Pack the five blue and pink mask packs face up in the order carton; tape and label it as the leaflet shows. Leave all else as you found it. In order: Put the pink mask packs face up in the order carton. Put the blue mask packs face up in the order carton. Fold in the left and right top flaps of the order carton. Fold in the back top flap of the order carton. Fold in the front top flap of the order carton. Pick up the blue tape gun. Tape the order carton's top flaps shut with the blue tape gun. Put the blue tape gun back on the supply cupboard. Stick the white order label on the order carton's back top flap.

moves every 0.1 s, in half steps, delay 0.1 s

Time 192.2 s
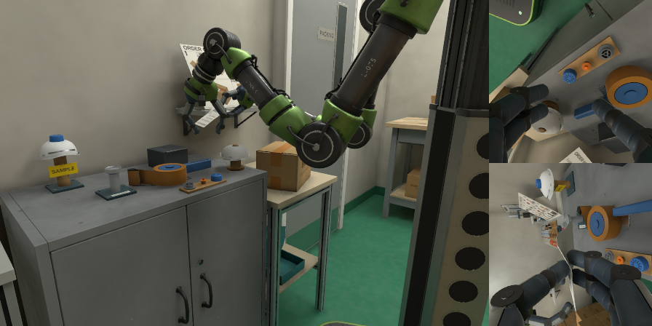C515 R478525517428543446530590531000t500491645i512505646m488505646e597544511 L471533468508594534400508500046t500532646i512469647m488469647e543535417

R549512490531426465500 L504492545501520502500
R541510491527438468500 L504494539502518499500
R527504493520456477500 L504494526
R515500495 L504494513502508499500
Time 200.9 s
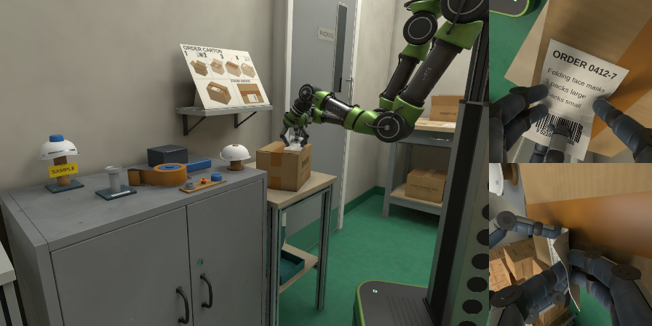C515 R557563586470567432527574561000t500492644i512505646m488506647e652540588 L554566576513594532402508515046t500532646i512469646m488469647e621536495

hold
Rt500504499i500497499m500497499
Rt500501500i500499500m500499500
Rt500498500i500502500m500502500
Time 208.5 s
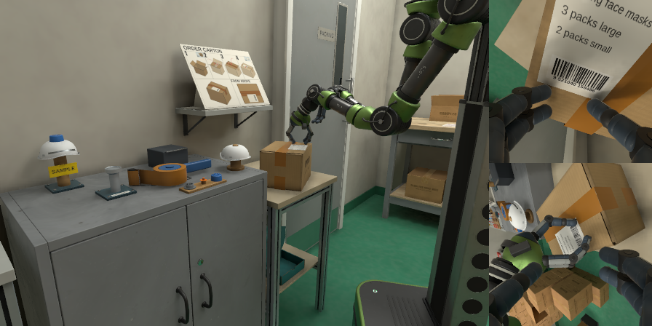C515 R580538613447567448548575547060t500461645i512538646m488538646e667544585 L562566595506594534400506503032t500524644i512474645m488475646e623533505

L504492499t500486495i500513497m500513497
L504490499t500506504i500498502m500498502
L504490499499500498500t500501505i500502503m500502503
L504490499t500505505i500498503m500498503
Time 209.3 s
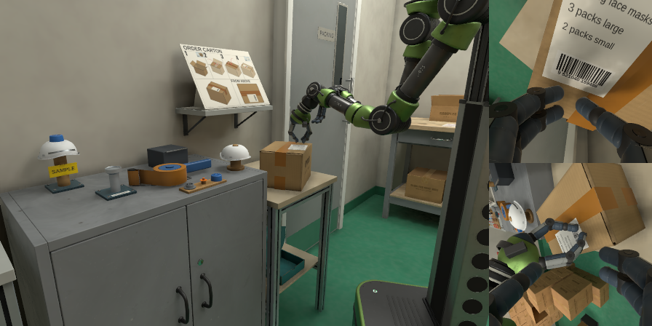C515 R580538613447567448548575547060t500461645i512538646m488538646e667544585 L562564595508594534400507502010t500513645i512486646m488487646e622532506

L495510479t500496500i500504500m500504500
L490510465t500496500i500504500m500504500
L487506449t500495500i500504500m500505500
L486502439i500504500m500505500
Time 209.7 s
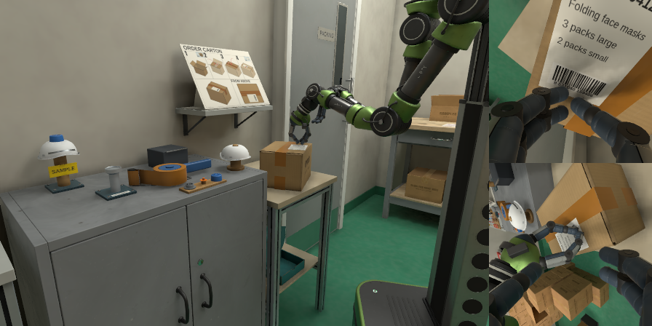C515 R580538613447567448548575547060t500461645i512538646m488538646e667544585 L561566592508594534400507502000t500508645i512490646m488492646e622533504

L483502432i500504500
L483502430i500504500
L481500431t500495498i500503499m500504498
L481498431t500487494i500508497m500510496
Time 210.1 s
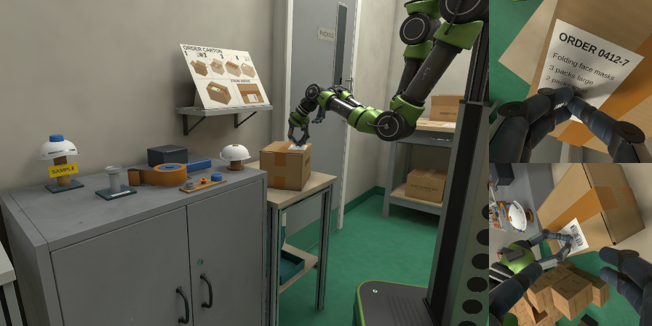C515 R580538613447567448548575547060t500461645i512538646m488538646e667544585 L558566581508594534400507502000t500506646i512495646m488495647e624536498

L481492431t500486493i500508496m500511495
L484478434t500495498i500503499m500505498
L486456441t500501500i500499500m500501500
L492434446
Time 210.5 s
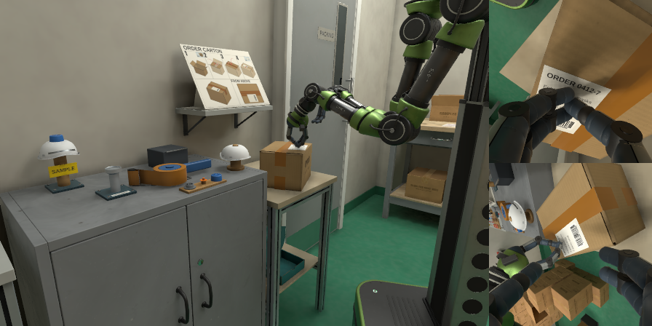C515 R580538613447567448548575547060t500461645i512538646m488538646e667544585 L555564571508594534400507502000t500503645i512495646m488496646e624538492

L505412446t500504500i500496500m500497500
L516400440i500498501
L526392434t500513501i500489501m500487500
L530394433t500506501i500496501m500495501
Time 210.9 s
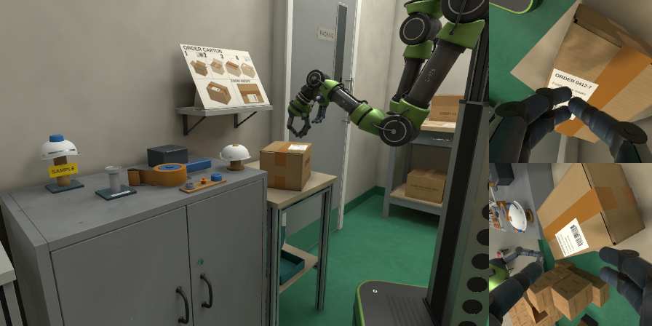C515 R580538613447567448548575547060t500461645i512538646m488538646e667543585 L555551562507594534400507502000t500507645i512492646m488494646e624538490

L527410442t500511500i500490500m500489500
L521430455t500515500i500485500m500484500
L514456472t500520500i500480500m500480500
hold
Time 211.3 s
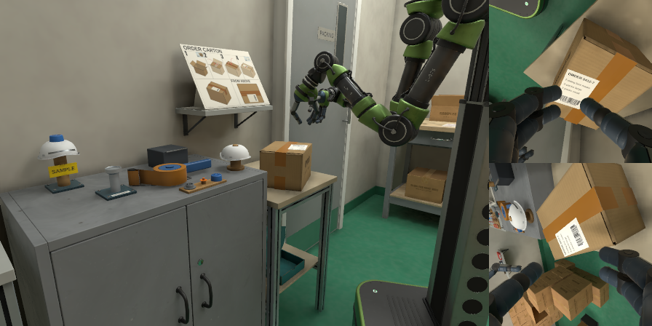C515 R580538613447567448548575547060t500461645i512538646m488538646e667543585 L559537553507594534400507502026t500522646i512479647m488479647e623538489

hold
hold
hold
hold
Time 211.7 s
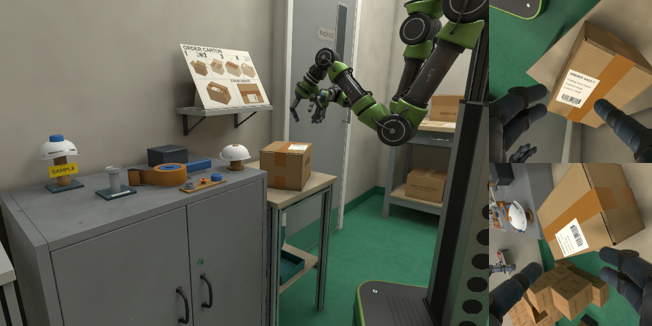C515 R580538613447567448548575547060t500461645i512538646m488538646e667543585 L559535552508594534400507502050t500534646i512467647m488468647e622538490

hold
hold
hold
hold
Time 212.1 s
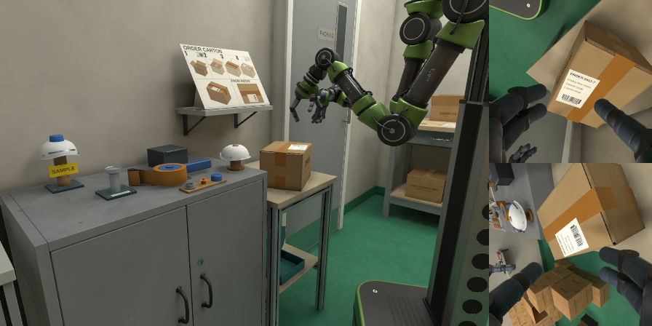C515 R580538613447567448548575547060t500461645i512538646m488538646e667543585 L560535552508594534400507502050t500534646i512467647m488467647e622538490

hold
hold
hold
hold
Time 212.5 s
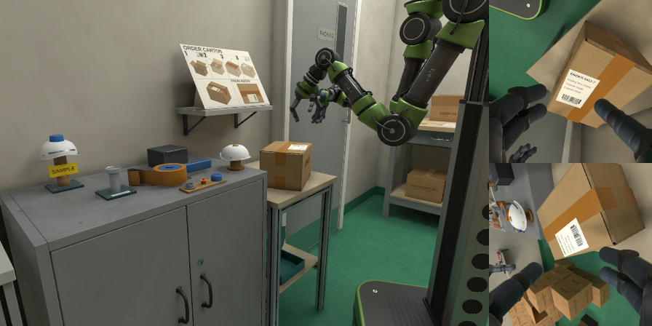C515 R580538613447567448548575547060t500461645i512538646m488538646e667543585 L560535552508594534400507502050t500534646i512467647m488467647e622538490

done
